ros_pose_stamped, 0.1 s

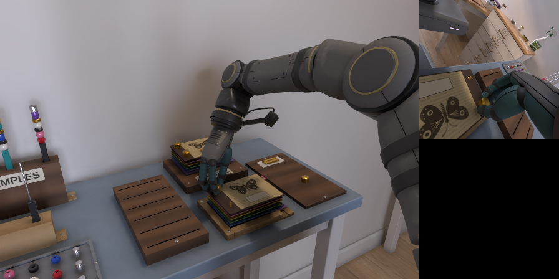R 497 -37 60, 0 -1 -100, -34 94 -1, 10, tips 12 28 105, 20 51 105, 5 51 105. Base. Camera 48 268 399, 77 -50 -40, -55 -84 -2
pose: {position: {x: 0.4970, y: -0.0372, z: 0.0600}, orientation: {x: 0.173, y: -0.985, z: 0.003, w: 0.001}}
gripper: {position: 0.0104}
thumb: {thumb_x: 0.0117, thumb_y: 0.0279, thumb_z: 0.1046}
index: {index_x: 0.0201, index_y: 0.0511, index_z: 0.1050}
middle: {middle_x: 0.0048, middle_y: 0.0508, middle_z: 0.1054}
base: {forward: 0.0000, left: 0.0000, turn_left: 0.000}

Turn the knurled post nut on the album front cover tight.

pose: {position: {x: 0.4961, y: -0.0372, z: 0.0607}, orientation: {x: -0.119, y: -0.993, z: 0.002, w: 0.001}}
gripper: {position: 0.0000}
thumb: {thumb_x: 0.0121, thumb_y: 0.0359, thumb_z: 0.1025}
index: {index_x: 0.0196, index_y: 0.0490, index_z: 0.1043}
middle: {middle_x: 0.0055, middle_y: 0.0467, middle_z: 0.1035}
base: {forward: 0.0000, left: 0.0001, turn_left: 0.000}
